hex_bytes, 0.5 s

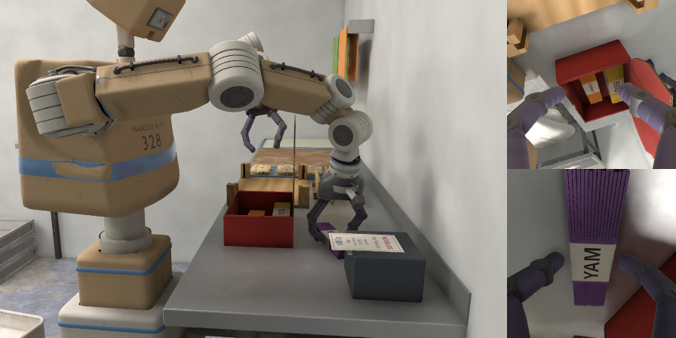R 170 318 846, -5 97 26, -98 0 -18, 52, tips 0 -34 146, 0 34 147. L 29 170 1116, 6 89 -46, 94 -20 -28, 51, tips 0 34 146, 0 -33 146. Base. Camera 343, 0 21 98, 100 0 0

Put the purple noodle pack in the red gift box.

80780381F800800800ADE80083D8008007AE7FF80080080080080080097E800800800800800800800800800
